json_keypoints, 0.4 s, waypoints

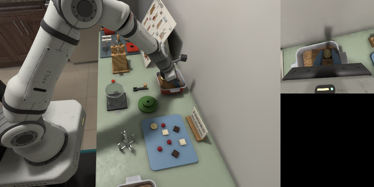R 652 272 47, 53 -3 -85, -6 -100 -1, 28. Camera 416 -259 626, 5 63 -77, 100 -8 -1
{"arm": {"points": [588.1, 275.4, 149.1, 653.4, 296.0, 47.6, 650.3, 248.1, 47.3]}}

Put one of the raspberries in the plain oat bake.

{"arm": {"points": [588.0, 275.1, 149.2, 653.4, 299.5, 47.8, 650.1, 244.6, 47.4]}}
